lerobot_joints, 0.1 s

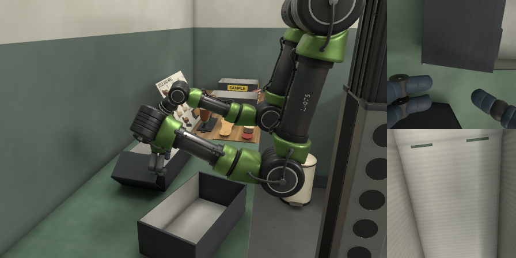R joints -10 7 104 -10 -72 -165, 560 -151 77, 0 0 -100, -100 8 0, 126, tips 0 -102 128, 12 102 129, -12 102 129. L joints 3 2 111 61 -103 103, 472 100 122, 7 -32 -94, -6 -95 32, 40, tips 0 29 130, 12 -28 131, -12 -28 130. Torso joints 642. Base. Camera 186 905 552, 22 -91 -34, -97 -23 0
{"right_j1.pos": -10.4, "right_j2.pos": 6.6, "right_j3.pos": 104.0, "right_j4.pos": -9.8, "right_j5.pos": -71.7, "right_j6.pos": -165.5, "right_grip.pos": 100, "right_thumb_x.pos": 0.0, "right_thumb_y.pos": -101.6, "right_thumb_z.pos": 127.8, "right_index_x.pos": 11.5, "right_index_y.pos": 102.0, "right_index_z.pos": 128.7, "right_middle_x.pos": -11.5, "right_middle_y.pos": 102.1, "right_middle_z.pos": 128.6, "left_j1.pos": 2.6, "left_j2.pos": 1.8, "left_j3.pos": 111.5, "left_j4.pos": 61.2, "left_j5.pos": -103.1, "left_j6.pos": 103.4, "left_grip.pos": 32, "left_thumb_x.pos": 0.0, "left_thumb_y.pos": 29.2, "left_thumb_z.pos": 129.5, "left_index_x.pos": 11.5, "left_index_y.pos": -27.8, "left_index_z.pos": 130.9, "left_middle_x.pos": -11.5, "left_middle_y.pos": -28.0, "left_middle_z.pos": 130.4, "t1.pos": 642.0, "forward.pos": 0.0, "left.pos": 0.0, "turn_left.pos": 0.0}

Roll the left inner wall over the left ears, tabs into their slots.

{"right_j1.pos": -10.5, "right_j2.pos": 6.5, "right_j3.pos": 103.6, "right_j4.pos": -9.9, "right_j5.pos": -71.3, "right_j6.pos": -165.3, "right_grip.pos": 100, "right_thumb_x.pos": 0.0, "right_thumb_y.pos": -103.3, "right_thumb_z.pos": 126.4, "right_index_x.pos": 11.5, "right_index_y.pos": 102.7, "right_index_z.pos": 128.0, "right_middle_x.pos": -11.5, "right_middle_y.pos": 102.3, "right_middle_z.pos": 128.1, "left_j1.pos": 8.8, "left_j2.pos": 8.9, "left_j3.pos": 98.0, "left_j4.pos": 68.1, "left_j5.pos": -104.7, "left_j6.pos": 96.5, "left_grip.pos": 32, "left_thumb_x.pos": 0.0, "left_thumb_y.pos": 28.7, "left_thumb_z.pos": 130.0, "left_index_x.pos": 11.5, "left_index_y.pos": -28.0, "left_index_z.pos": 131.0, "left_middle_x.pos": -11.5, "left_middle_y.pos": -27.7, "left_middle_z.pos": 130.4, "t1.pos": 641.8, "forward.pos": 0.0, "left.pos": -0.1, "turn_left.pos": 0.0}
